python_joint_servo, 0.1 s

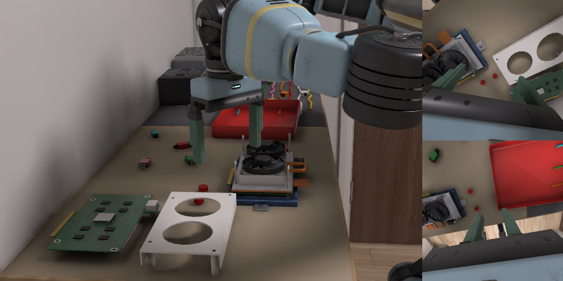R joints 134 42 -83 115 -76 100 -98, 447 -167 167, 0 0 -100, -12 -99 0, 39. L joints 124 39 -81 96 92 -100 7, 545 202 116, 0 0 -100, 77 64 1, 110. Torso joints 328. Base. Camera 537 1070 409, 4 -95 -31, -100 -3 -4
right.servo_j([2.333, 0.726, -1.448, 2.004, -1.331, 1.738, -1.716])
right.gripper.move(0.039)
left.servo_j([2.161, 0.683, -1.420, 1.672, 1.603, -1.737, 0.114])
left.gripper.move(0.110)
torso.move(0.328)
base.move(0.000, 0.000, 0.000)

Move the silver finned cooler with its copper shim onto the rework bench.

left.servo_j([2.169, 0.635, -1.428, 1.722, 1.624, -1.734, 0.058])
